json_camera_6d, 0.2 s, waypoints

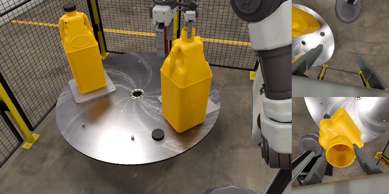R 239 -363 1328, 6 74 67, -2 -67 75, 70. L 65 -176 781, 6 75 66, -32 64 -69, 104. Camera 1326, -6 -74 -67
{"right": {"position": [0.239, -0.363, 1.328], "rotation": [-0.998, 0.063, 0.025, -0.023, -0.666, 0.745], "gripper": 0.070}, "left": {"position": [0.065, -0.176, 0.781], "rotation": [0.944, 0.170, -0.282, -0.323, 0.644, -0.693], "gripper": 0.104}}

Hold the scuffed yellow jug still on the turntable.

{"right": {"position": [0.241, -0.359, 1.331], "rotation": [-0.998, 0.058, 0.025, -0.020, -0.667, 0.745], "gripper": 0.104}, "left": {"position": [0.066, -0.176, 0.781], "rotation": [0.944, 0.171, -0.281, -0.323, 0.645, -0.693], "gripper": 0.104}}
